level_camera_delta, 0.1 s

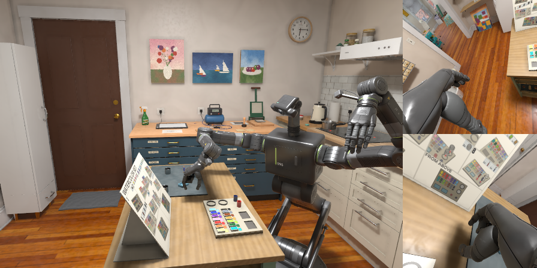R -47 555 1137, 0 100 -1, -100 0 3, 28, tips 15 17 124, 15 77 125, 6 44 74, -10 40 66, -22 40 59. L 534 235 817, 0 100 0, 67 0 74, 96, tips 15 12 123, 21 -106 124, 4 -106 125, -13 -107 122, -28 -104 102. Base. Camera 632, 0 23 97, 100 0 0

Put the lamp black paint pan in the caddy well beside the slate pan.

R453499539500507500499t500500500i500500500m500500500r500500500l500500499 L500500500500500500500 B500500500
